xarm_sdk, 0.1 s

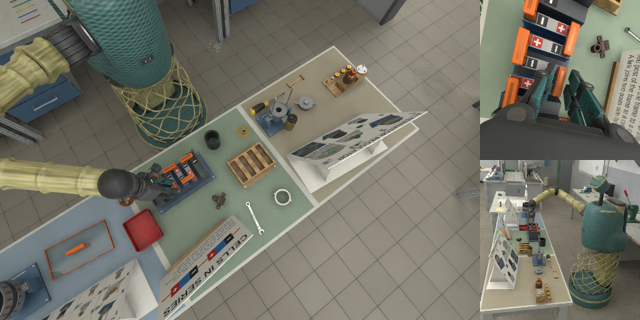R 717 -251 120, 13 33 -93, 99 -9 11, 27. Base. Camera 1000 -151 960, -23 20 -95, 64 77 1
arm.set_servo_cartesian([717.0, -251.4, 120.4, 173.5, -20.0, 87.3])
arm.set_gripper_position(202)
base.move(0.0, 0.0, 0.0)

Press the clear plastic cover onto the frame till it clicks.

arm.set_servo_cartesian([717.8, -251.3, 120.9, 173.5, -20.0, 87.3])
base.move(-0.1, 0.0, 0.0)
